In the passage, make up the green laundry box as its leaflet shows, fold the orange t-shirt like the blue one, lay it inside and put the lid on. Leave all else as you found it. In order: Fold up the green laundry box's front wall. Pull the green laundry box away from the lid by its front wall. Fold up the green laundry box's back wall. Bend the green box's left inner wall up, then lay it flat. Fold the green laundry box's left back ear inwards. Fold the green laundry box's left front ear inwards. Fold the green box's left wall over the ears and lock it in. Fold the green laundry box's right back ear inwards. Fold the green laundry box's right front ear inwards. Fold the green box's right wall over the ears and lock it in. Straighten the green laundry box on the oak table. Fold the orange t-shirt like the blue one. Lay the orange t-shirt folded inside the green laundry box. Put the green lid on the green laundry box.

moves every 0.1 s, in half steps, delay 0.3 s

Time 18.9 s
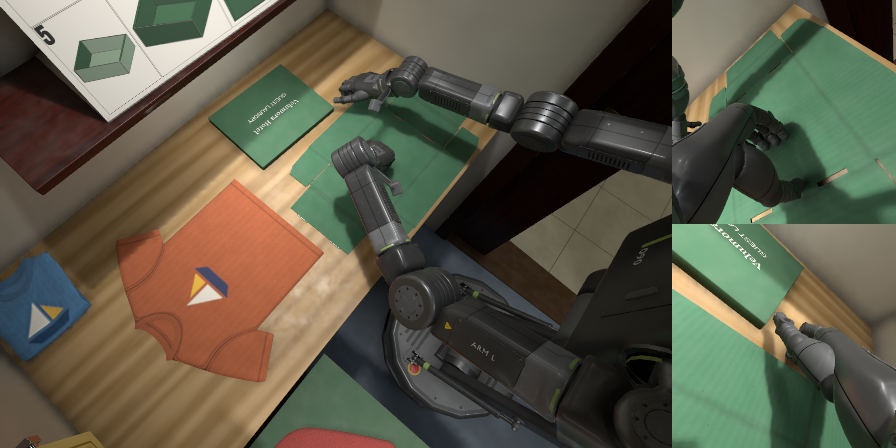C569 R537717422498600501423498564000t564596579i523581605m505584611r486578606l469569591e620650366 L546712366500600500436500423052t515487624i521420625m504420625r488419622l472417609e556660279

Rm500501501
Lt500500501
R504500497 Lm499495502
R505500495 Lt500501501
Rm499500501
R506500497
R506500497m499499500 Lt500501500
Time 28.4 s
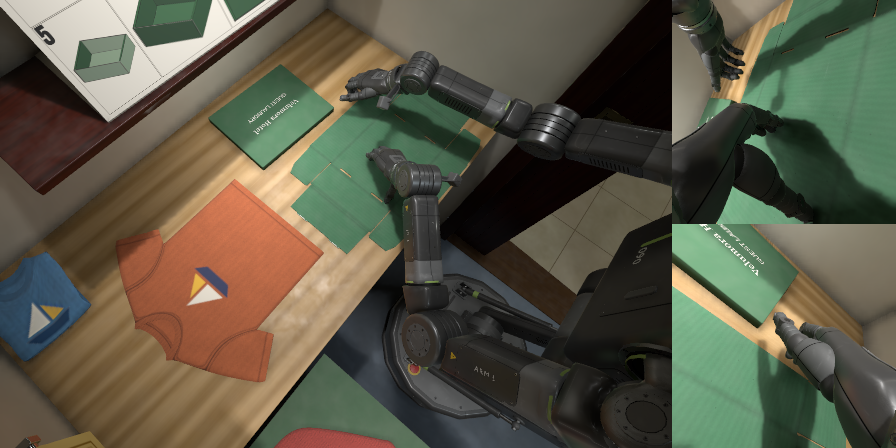C569 R541710419498600501423498564000t564596579i523581605m505584611r486578606l469569591e630661367 L551713365482598501510502401096t514514622i521395624m504395625r487393622l472396602e565679264

hold
hold
L502500498t501499500
L502502498
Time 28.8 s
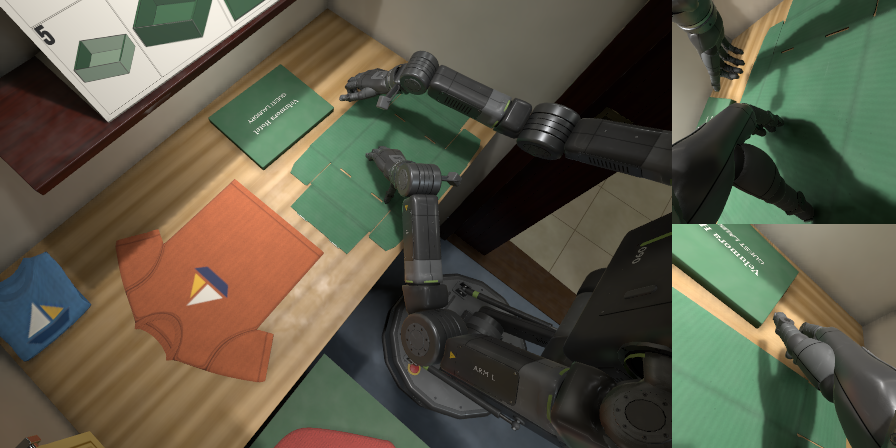C569 R540711419498600501423498564000t564596579i523581605m505584611r486578606l469569591e630661367 L551713364482598499510501400096t515512623i521395624m504394625r487393622l472396602e564679264

hold
L500504498
L501504496
L503504493
L505504491
L507504491t501500500i500499500
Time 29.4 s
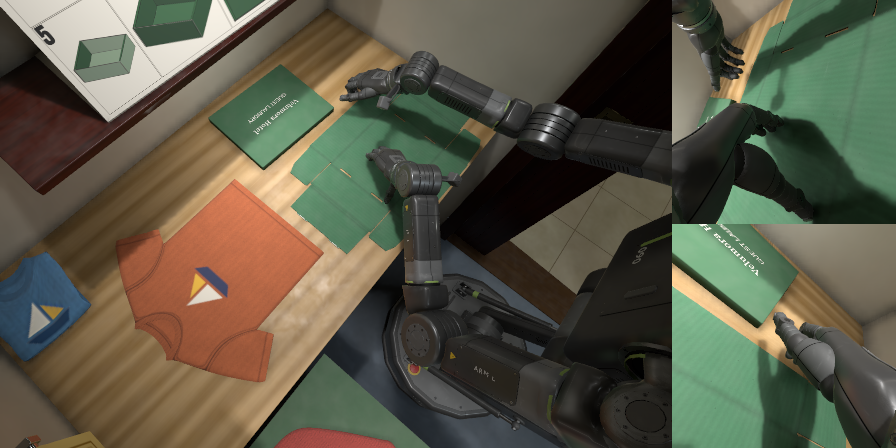C569 R541710419498600501423498564000t564596579i523581605m505584611r486578606l469569591e630661367 L551713364482598500510502400096t515512623i521395624m504394625r487393622l472396602e565679264

L508504488
L508504488t502501499
L510504486t502503499m501502501
L515506479t502504498
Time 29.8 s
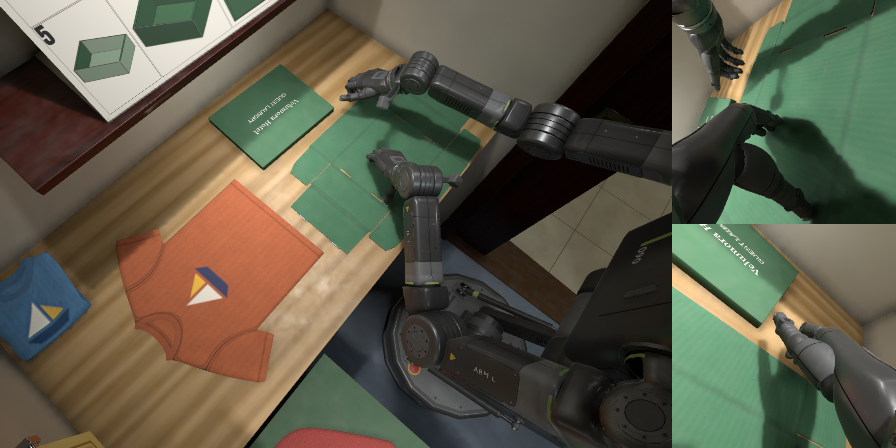C569 R540711419498600501423498564000t564596579i523581605m505584611r486578606l469569591e630661367 L552713364482598500510502400096t514511623i521394624m504392625r487393622l472396602e565680263

L518506475t502505498i500502500
L522506472t502503499i500502501m501504501
L522506472
L522506472m501506501
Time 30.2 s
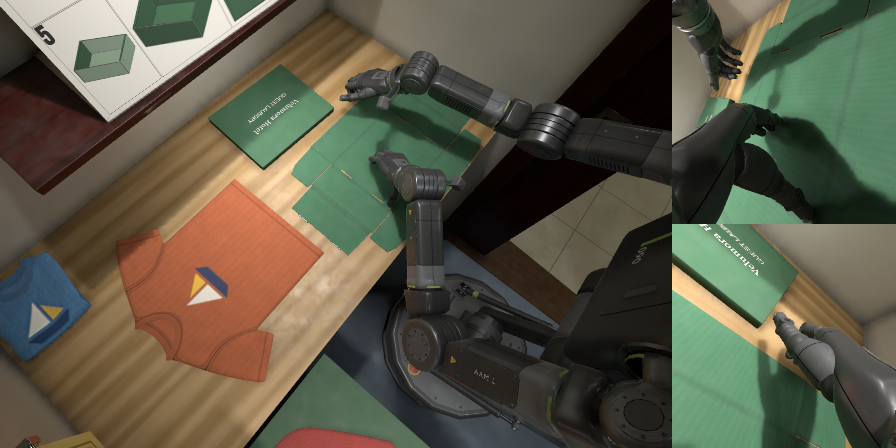C569 R540711419498600501423498564000t564596579i523581605m505584611r486578606l469569591e630661367 L553713362482598500510502400096t515513622i521393624m504391625r487393622l472396602e565681261

L520508472t501500500
L522508472i501502501
L522508472m502505502
L524508472t501500500
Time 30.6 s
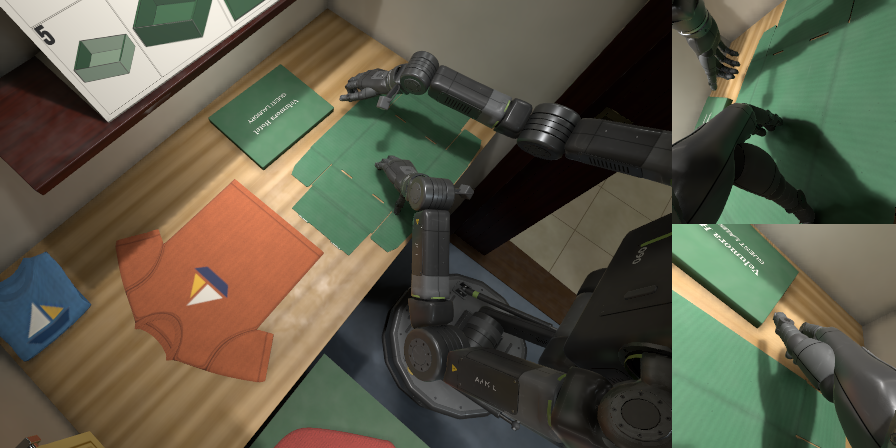C569 R541711419498600501423498564000t564596579i523581605m505584611r486578606l469569591e630661367 L557713357482598501510503401096t515516621i521393624m503392625r487393622l472396602e566683257

L522510472i500502501
L522510472m502506501
L523510470t500500499m502507501
L523510470496498499500
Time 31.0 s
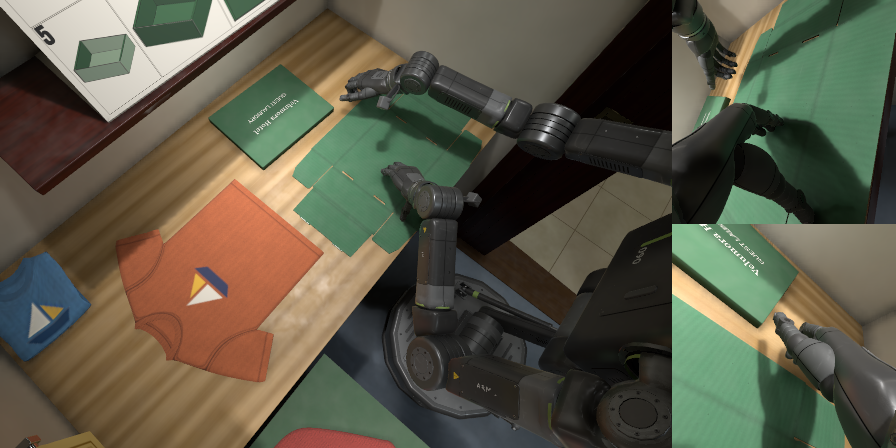C569 R541711419498600501423498564000t564596579i523581605m505584611r486578606l469569591e630661367 L561713353482598501510503401096t515516621i521394624m504392625r487393622l472396602e568685253

L523510470t500501500
L524510472t501500500m502507501
L523510470
L521510470i501500500
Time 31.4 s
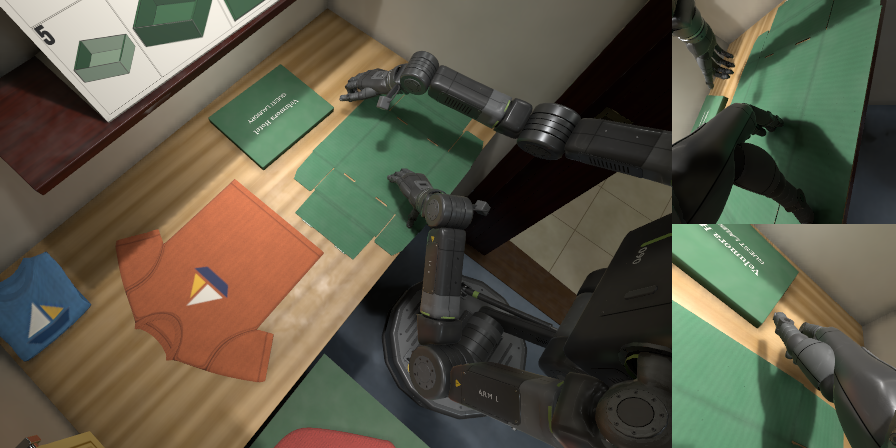C569 R541711419498600501423498564000t564596579i523581605m505584611r486578606l469569591e630661367 L565713348482598502510503401096t515516620i521395624m504393625r487393622l472396602e569687249

L521510470t501501500m501506501
L524510472
L524510472i501500500
L524510472t501501500
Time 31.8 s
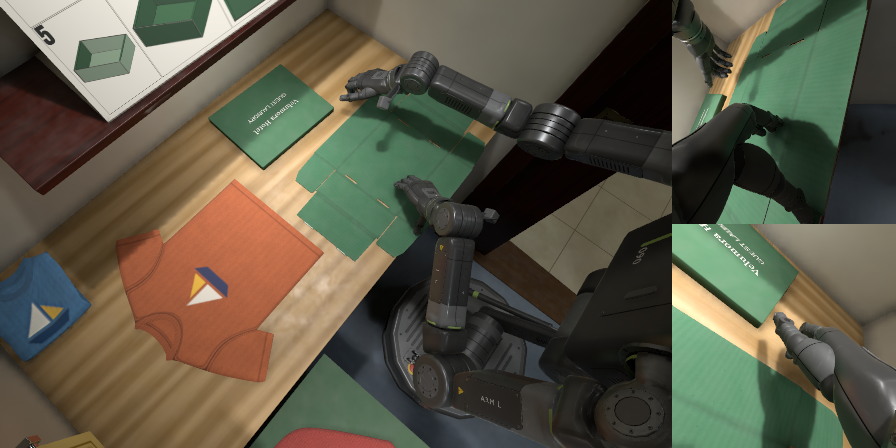C569 R541710419498600501423498564000t564596579i523581605m505584611r486578606l469569591e630661367 L569713344481598502511504401096t514516620i521395624m504394625r487393622l472396602e571689245

L518510475t500498502m502505502
Lt500497503
Lt500496502i501499500
hold
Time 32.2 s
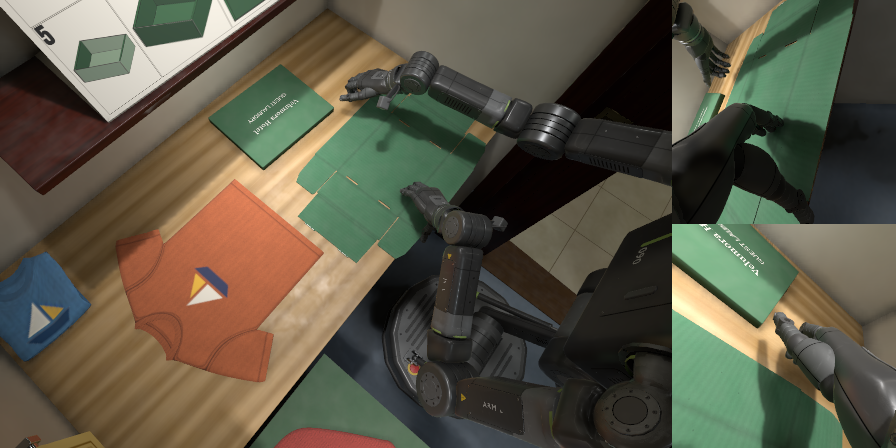C569 R541711419498600501423498564000t564596579i523581605m505584611r486578606l469569591e630661367 L573713339481598502511504401096t515517620i521395624m504394625r487393622l472396602e573690241

hold
R509496490500498500500 L505498493
R517496483500496500500 L507484493
R523496480500494498500 L509474492m502507501
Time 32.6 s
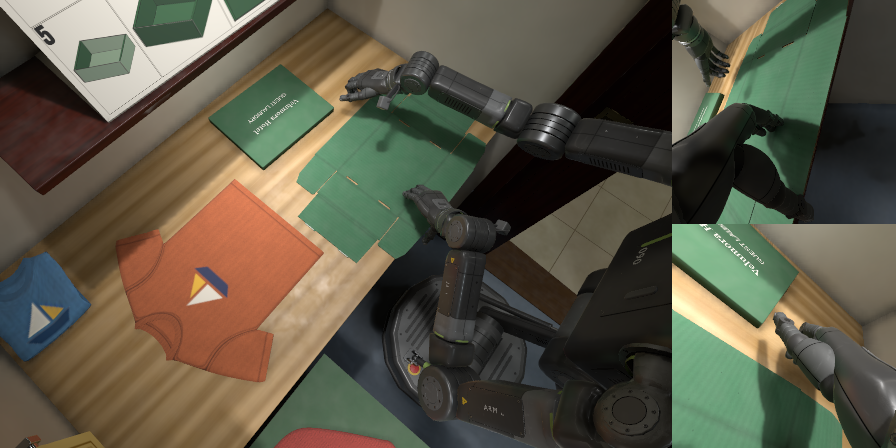C569 R541710419498600501423498564000t564596579i523581605m505584611r486578606l469569591e630660367 L574713338481598502511504401096t515513623i521394624m504393625r487393622l472396602e573691240

R521494482498494498500 L507468495i500501500m500501500
R514494487 L504476497m499496499e467484510
R507498493500498500500 Li499500500m498495499e440470506
Lm499496499e426460505
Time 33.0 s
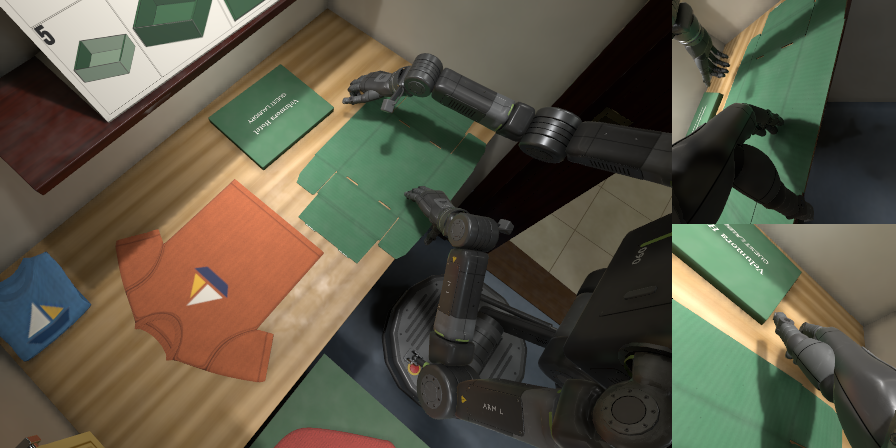C569 R543710417499600501422498562000t564596579i523581605m505584611r486578606l469569591e634664367 L575711337482598500511502401096t515512623i522394624m506399627r487393622l472396602e573690241

Le430456504
Le434454505
R506496497 L504496497504498499500t500490502i500508501m500504500r500505500l500503502e447460501
R512496490500496500500 L509494494514498500500t500484502i500514501m500510500r500510500l500508504e475482482
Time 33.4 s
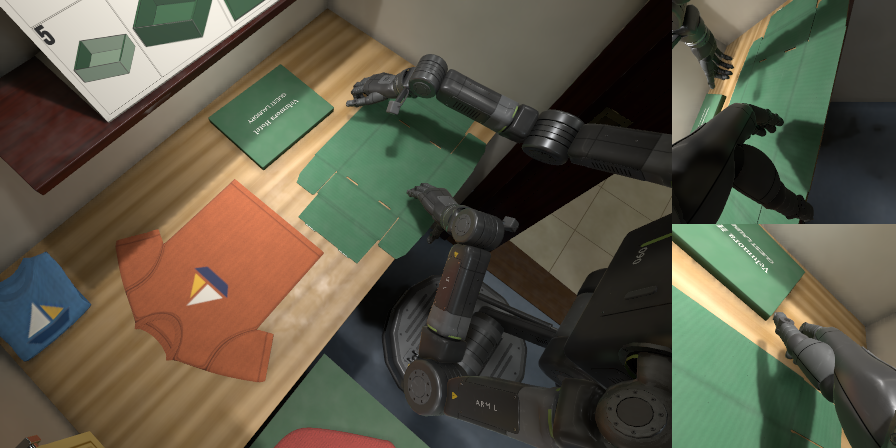C569 R545710415499600501420499561000t564596579i523581605m505584611r486578606l469569591e636666367 L575708337482598499511501401096t515512623i521394624m504395626r487393622l472396602e564686242

R519494483498494498500 L515492491522498500500t500484501i500514500m500512500r500511500l500509505
R523494478498494498500 L516492489527496502500t500488500i500512500m500512500r500510499l500508504
R522496476498494498500 L514492489527496502500t500489500i500512500m500512500r500511500l500508503
R524500476500494500500 L514494489527496502500t500493500i500506500m500512500r500511500l500511502
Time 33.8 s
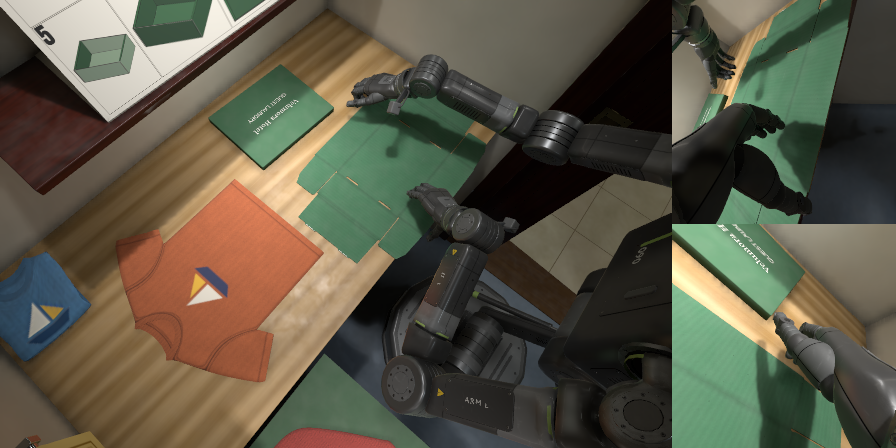C569 R545710415499600501420499560000t564596579i523581605m505584611r486578606l469569591e637667367 L575708337482598503512505401088t515504624i521403625m504398625r487398622l472399604e554679242

R524502476500494500500 L515494491527496502500t500495500i500505500m500505500r500510500l500507501
R526504473 L515492491527496502500m500505500r500505500l500505500
R526504475500496500500 L515492491529496501500t500494500i500504500m500501500r500503500
R528504473500496500500 L515494491529496501500t500501500i500501500
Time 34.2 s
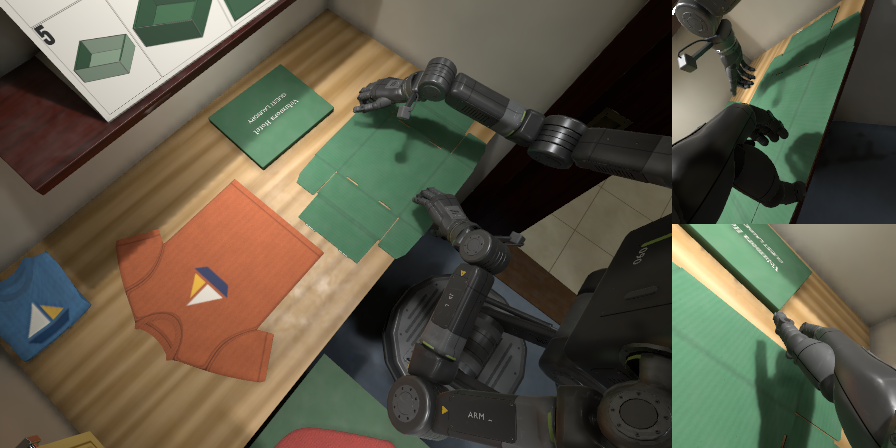C569 R550709410500600500417500556000t564596579i523581605m505584611r486578606l469569591e642670367 L578706336481596520514523404058t515489625i521418625m504414625r488413622l472412609e557682233

R528504473500494500500 L515494491527496502500t500501500m500502500
R526502473 L515494491527496502500i500499500m500502500
R526502475500496498500 L515494491527496502500
R526504473500496498500 L515496491527496502500
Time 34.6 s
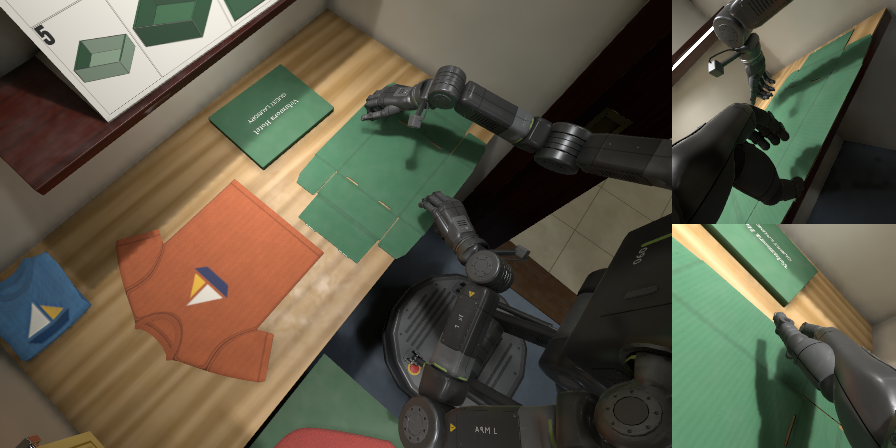C569 R555711406500600500416500554000t564596579i523581605m505584611r486578606l469569591e648675366 L581705335479591537517541410050t515485625i521421625m504418625r488418622l472417609e563685224

R526504473500494500500 L511498492529494503500e544514462
R526504475 L505510495529494503500e551514463
R526504475498496500500 L502522498529496501500e559514466
R526504475498496500500 L498526498527496502500
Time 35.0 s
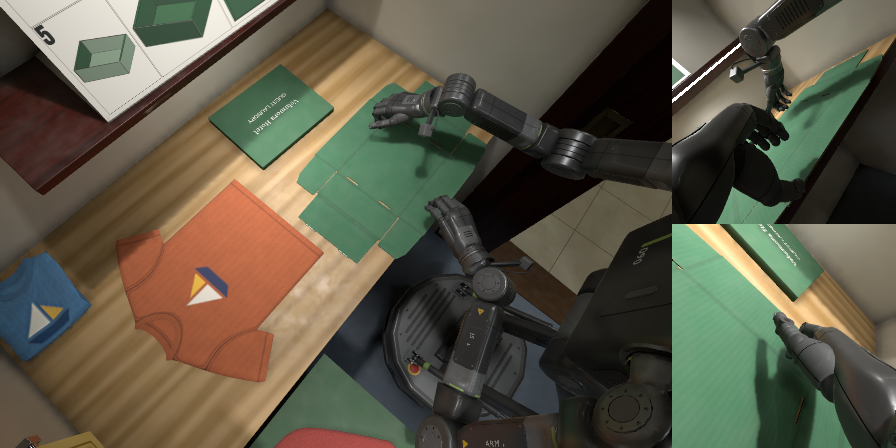C569 R560711400500600500414500551000t564596579i523581605m505584611r486578606l469569591e654678365 L584704334477582552518556419052t515487625i521420625m504420625r488419622l472417609e571688216

R526506473500496500500 L498528498527496502500
R526504475500496500500 L496528499527496504500
R521502478500496498500 L498526498523496502500
R512502488 L500514500
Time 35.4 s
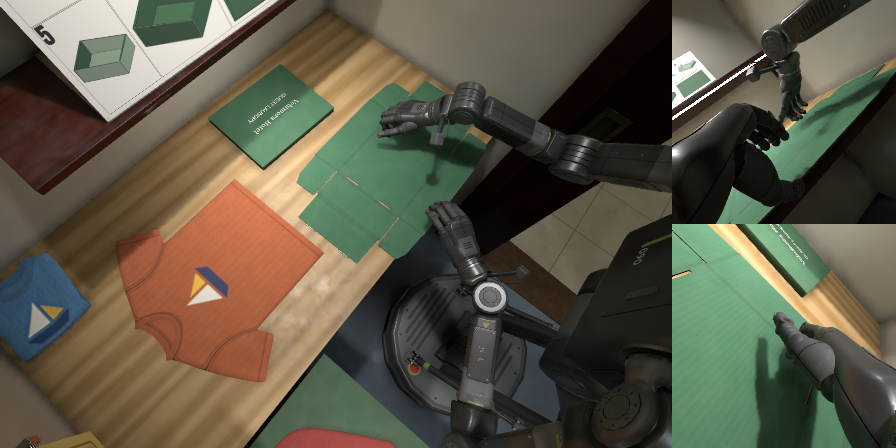C569 R565713395500600500413500549000t564596579i523581605m505584611r486578606l469569591e660681364 L584707334474571566520571432052t515487625i521420625m504420625r488419622l472417609e582691209

hold
L498498500502500500500
hold
R500498500
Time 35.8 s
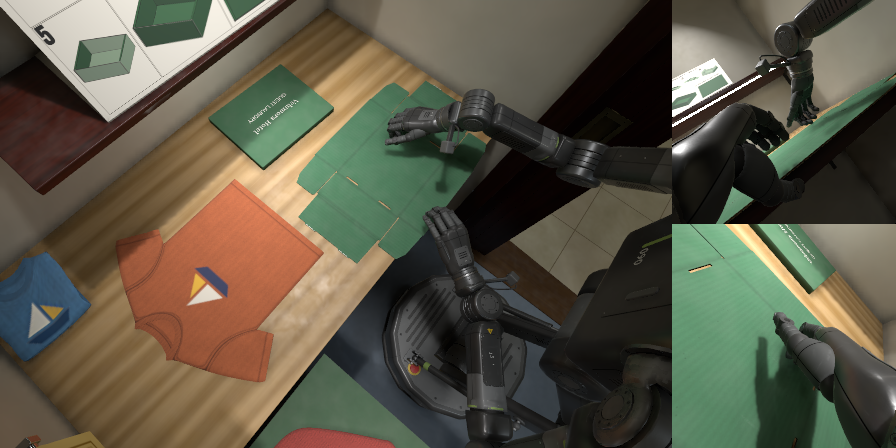C569 R569713391500600500412500547000t564596579i523581605m505584611r486578606l469569591e665683362 L584711334472560575521580444052t515487625i521420625m504420625r488419622l472417609e591692207

L500498500
R500500500
R500504500
R500506500
R498506500
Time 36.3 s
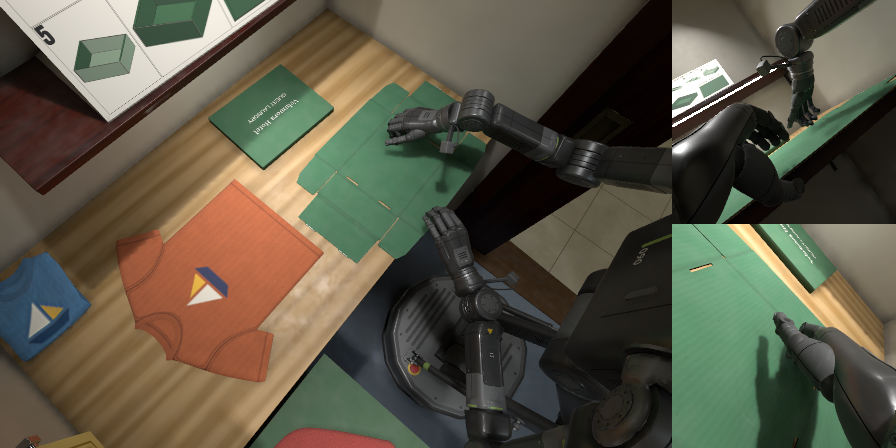C569 R569713391500600500412500547000t564596579i523581605m505584611r486578606l469569591e665683362 L584711334472559575521580444052t515487625i521420625m504420625r488419622l472417609e591692207

R498506500
R498506498
R500506498500498502500
R500506500
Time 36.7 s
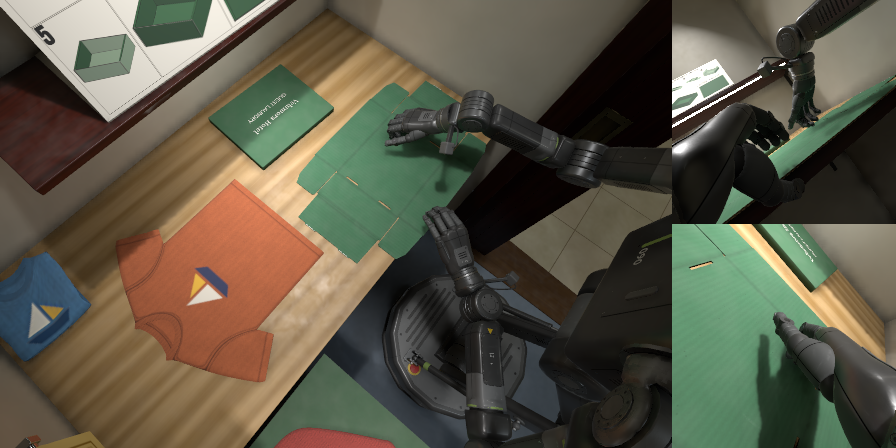C569 R569714391500600500412500547000t564596579i523581605m505584611r486578606l469569591e665683362 L584711334472559575521580444052t515487625i521420625m504420625r488419622l472417609e591692207

R500506502
R500506500
R500508500
R500508500m499500501
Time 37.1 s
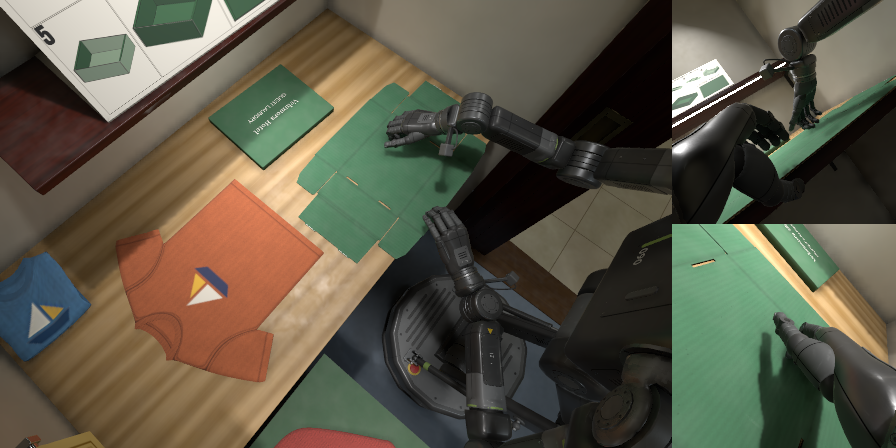C569 R569716391499600500411500546000t564596579i523581605m505584611r486578606l469569591e665684362 L584711334472559575521580444052t515487625i521420625m504420625r488419622l472417609e591692207

R500498500m499501502
hold
Rm500501502
hold
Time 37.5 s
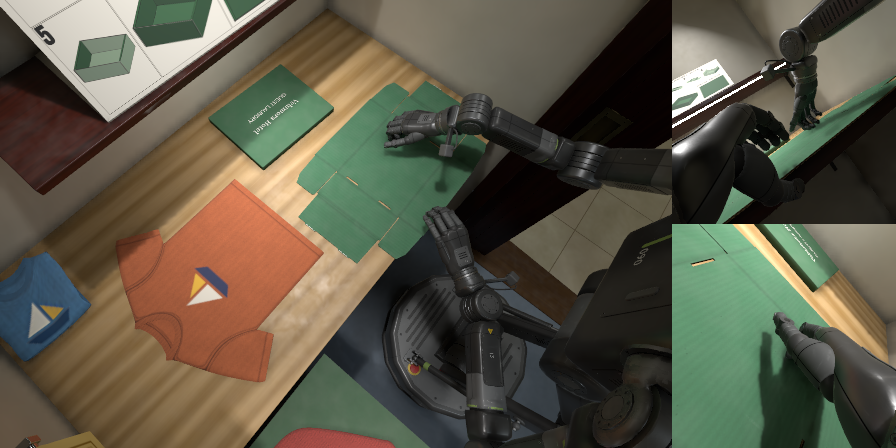C569 R569716391499600500411499546000t564596579i523581605m505583609r486578606l469569591e666684362 L584711334472559575521580444052t515487625i521420625m504420625r488419622l472417609e591692207

Rm500501502
hold
R500504500
R500508500
R500512500
R500514500m500502501
hold
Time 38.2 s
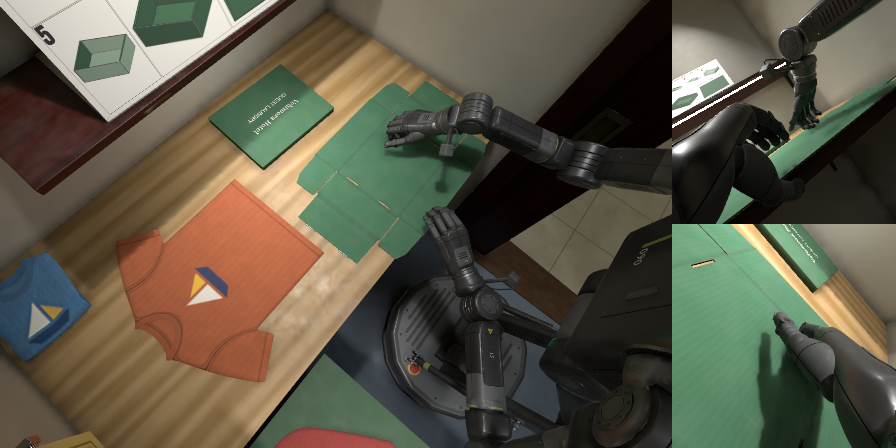C569 R569716391499600500411499546000t564596579i523581605m505584611r486578606l469569591e665684362 L584711334472559575521580444052t515487625i521420625m504420625r488419622l472417609e591692207

R502514500
R502514500
R502516500m500503503
hold
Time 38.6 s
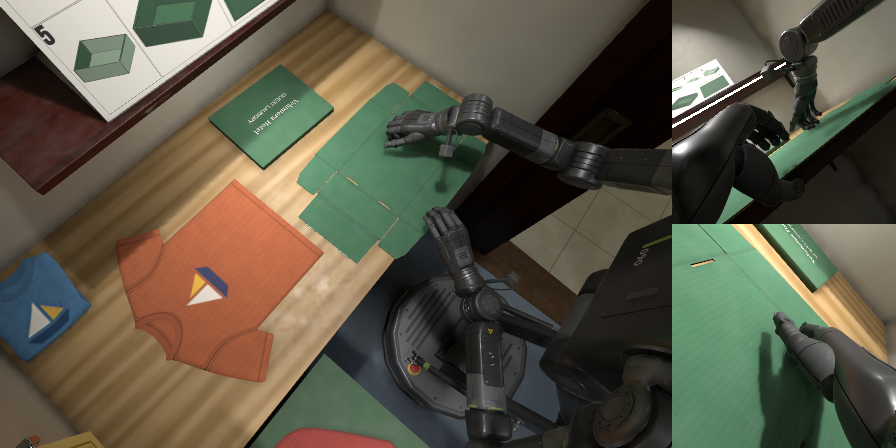C569 R569716391498600501411498546000t564596579i523581605m505583610r486578606l469569591e666684362 L584711334472559575521581444052t515487625i521420625m504420625r488419622l472417609e591692207

Rm500504504
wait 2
R502516500m500505505 L493504507
L488508512502500500500
R502518500 L484510515504500501500
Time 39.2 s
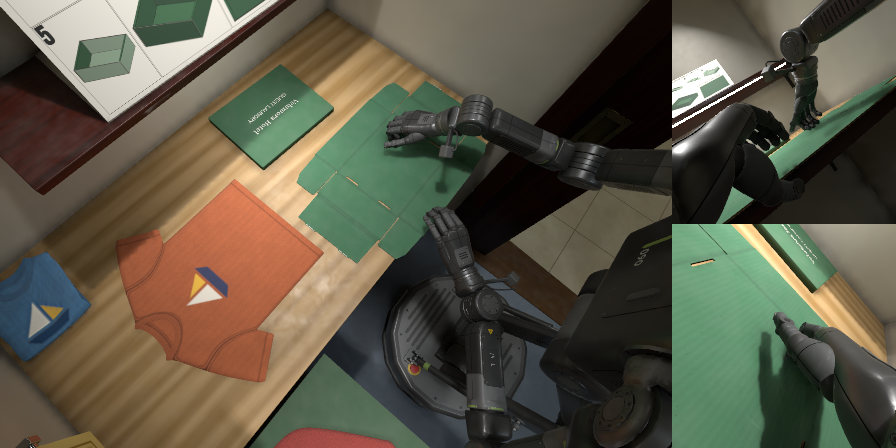C569 R569716391498600501411497546000t564596579i523581605m505583609r486578606l469569591e666684361 L584711334472559575521581444052t515487625i521420625m504420625r488419622l472417609e591692207

Rm500506505 L484508515
L484506515
Rm500507506 L482504515
L482504515500500500500
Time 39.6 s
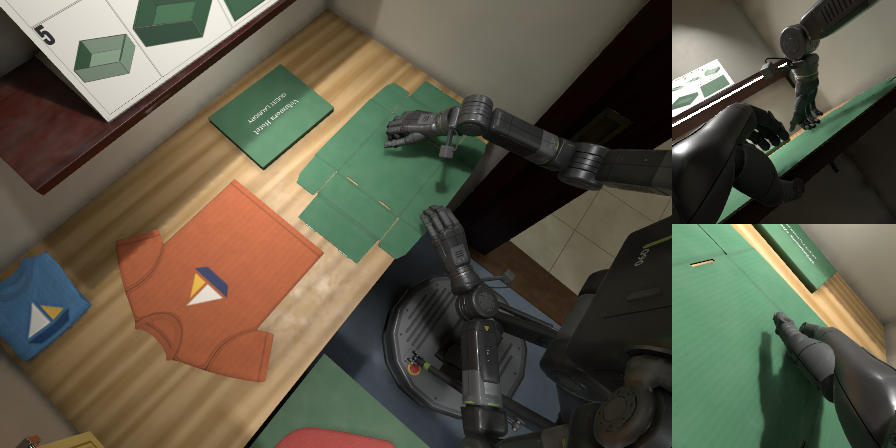C569 R569716391497600502411497546000t564596579i523581605m505583610r486578606l469569591e666684361 L582712336471558577520582446052t515487625i521420625m504420625r488419622l472417609e590693209

L482502513
Rm500508506 L488494510
L493486505
Rm500509506 L498480502
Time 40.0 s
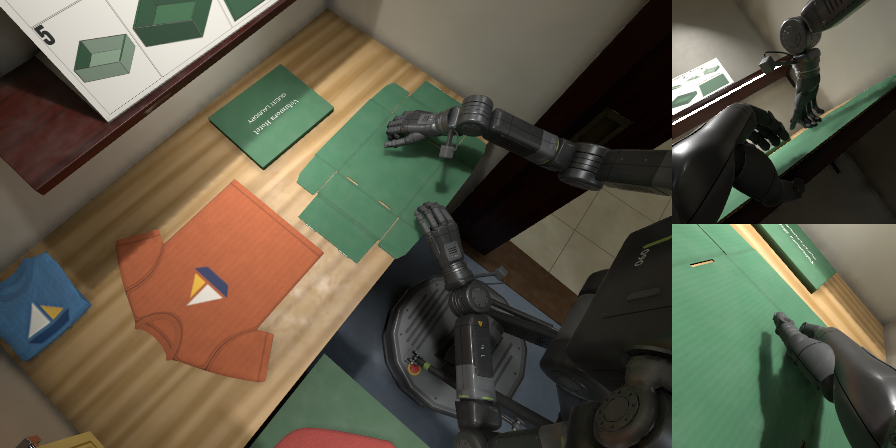C569 R569716391497600502411497546000t564596579i523581605m505583610r486578606l469569591e666684361 L579713338471557577520582446052t515487625i521420625m504420625r488419622l472417609e588693211

L498480502
Rm500510506 L497482505
L497484505t500499500
L496484503
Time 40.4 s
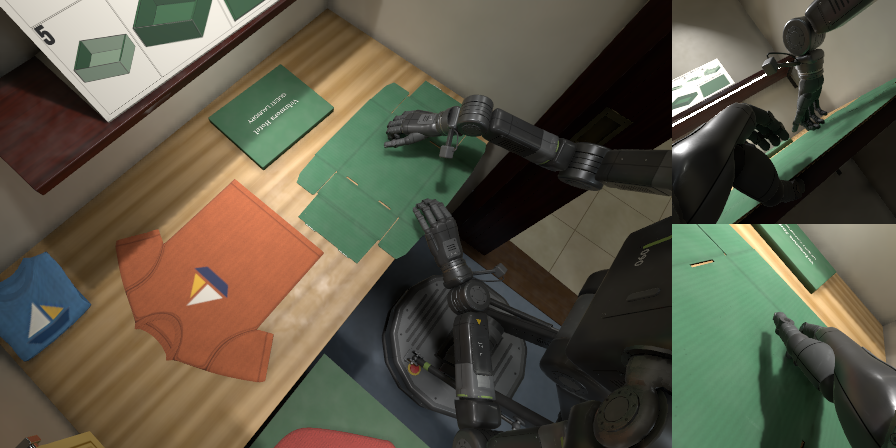C569 R569716391497600502411497546000t564596579i523581605m505583611r486578606l469569591e666684361 L578710339471557577520582446052t515487625i521420625m504420625r488419622l472417609e587693212

R502518500m500511505 L496486503t500497500
L495484505
L493480507t500496500
Rm500511505 L491480508
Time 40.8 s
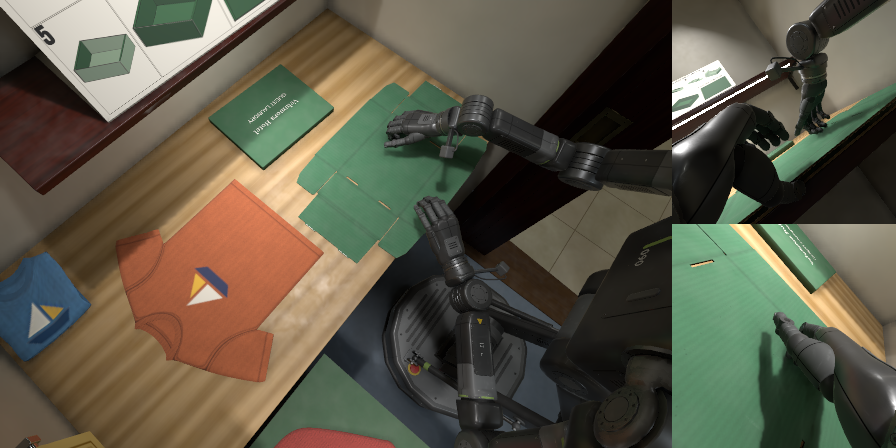C569 R569716391497600502411497546000t564596579i523581605m505583611r486578606l469569591e666684361 L578707339471557577520582446054t515489625i521420625m504420625r488419622l472417609e588693212

L490482510t500494500
L490484510t500493499
Rm499509506 L490484510t501492499
R502520498 L490486510
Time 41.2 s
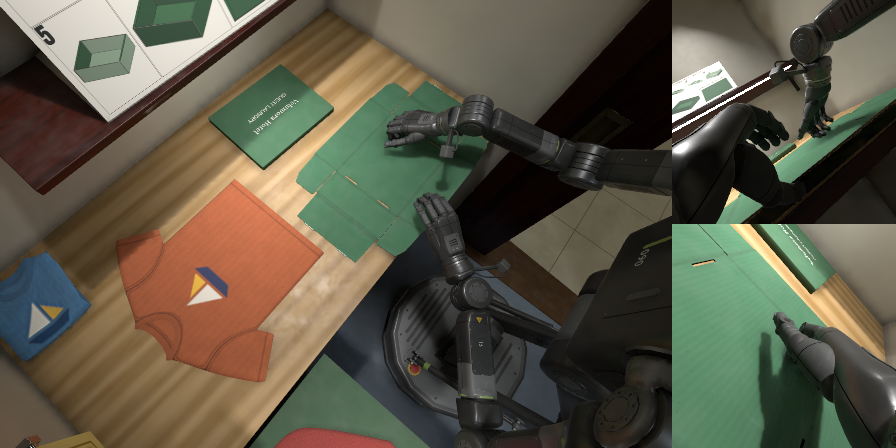C569 R569716391497600502411497546000t564596579i523581605m505585611r486578606l469569591e666684361 L577704340471557577520582446056t515490625i521420625m504420625r488419622l472417609e588693212

Rm500508506 L490486510t502491500
R502520498m500507505 L490486510
Rm500506505 L490486510t502490500
Rm500505505 L493490509t502489500
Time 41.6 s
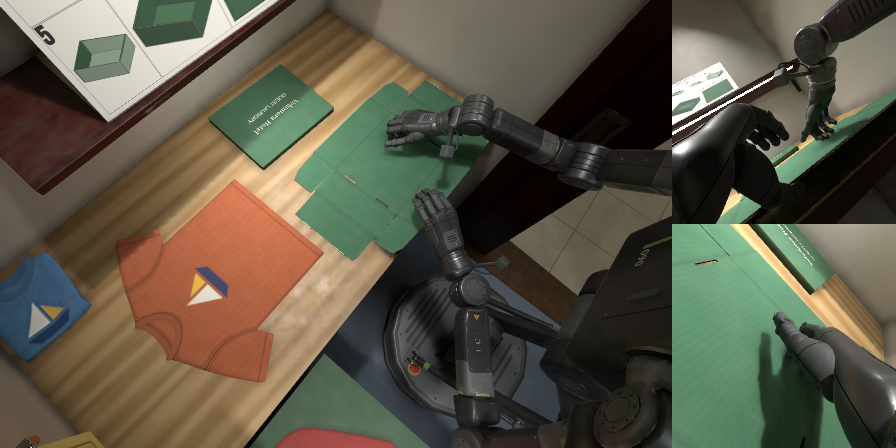C569 R569716392497600502411496546000t564596579i523581605m504587611r486578606l469569591e666684361 L575702341471557577520582446055t514490624i521420625m504420625r488419622l472417609e587693213

R504520497m500504505 Lt502488500
R504520497495500493500m501503505
Lt502488500
Rm501502504 Lt502488499
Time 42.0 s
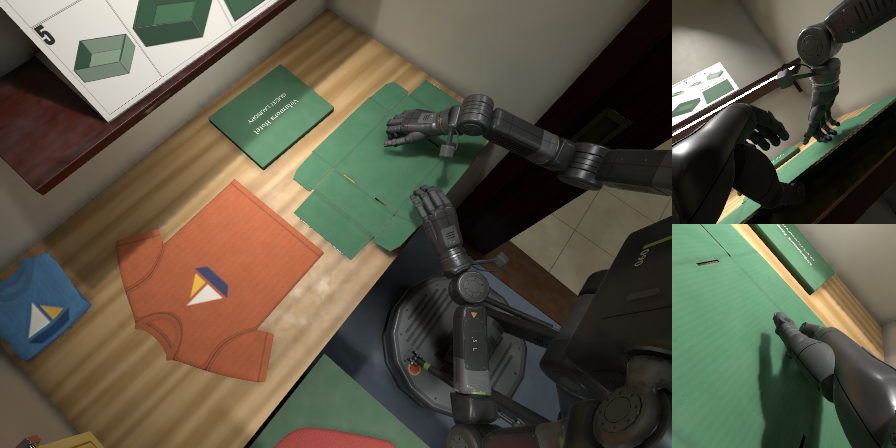C569 R569715392497600502411496546000t564596579i523581605m504588612r486578606l469569591e666684361 L574700342471558577520582446055t514490624i521420625m504420625r488419622l472417609e585693214

R504524497m500501504 Lt502488499
R504528497
R504534497m500500504 Lt502489499
R506536497
